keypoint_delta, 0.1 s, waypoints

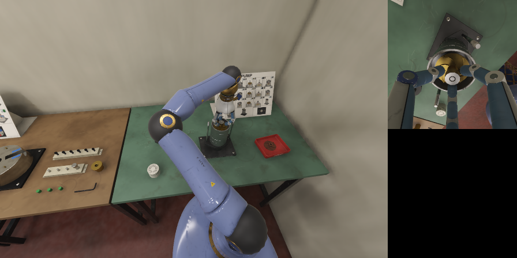R 141 539 522, 0 100 1, 11 1 -99, 31, tips 0 -23 146, 21 12 146, -21 12 146. Base. Head -9 49. Camera 1617, 0 75 66, 100 0 0

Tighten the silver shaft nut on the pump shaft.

R499500500461500480543500520t500497501i502501500m498501500 B500500500 E502502
